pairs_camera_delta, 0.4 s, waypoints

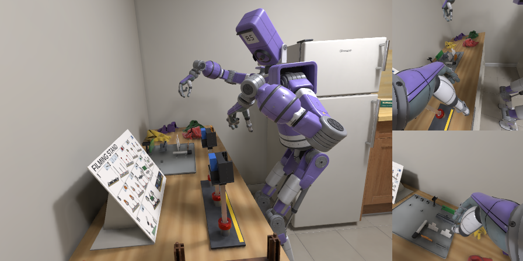R -66 -233 1404, 8 100 0, -100 8 -3, 12, tips 15 34 124, 23 61 126, 6 60 125, -10 41 66. L 201 -14 933, 26 88 40, 64 15 -75, 70, tips 16 -4 127, 24 -86 125, 6 -91 125, -10 -40 66. Base. Camera 1283, -6 -97 -25

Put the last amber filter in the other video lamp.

R: position x=+0 y=+0 z=-1 rotation rx=-0.1 ry=+0.0 rz=+0.0 grip=+1 thumb thumb_x=+0 thumb_y=+0 thumb_z=+0 index index_x=+0 index_y=+0 index_z=+0 middle middle_x=+1 middle_y=+0 middle_z=+0 ring ring_x=+0 ring_y=+0 ring_z=-2 | L: position x=-50 y=+8 z=+86 rotation rx=-0.3 ry=-10.4 rz=-1.4 grip=-26 thumb thumb_x=-1 thumb_y=-10 thumb_z=-3 index index_x=+0 index_y=+20 index_z=+0 middle middle_x=+0 middle_y=+20 middle_z=+0 ring ring_x=+0 ring_y=+0 ring_z=-1 | base forward=+0 left=+0 turn_left=+0.0
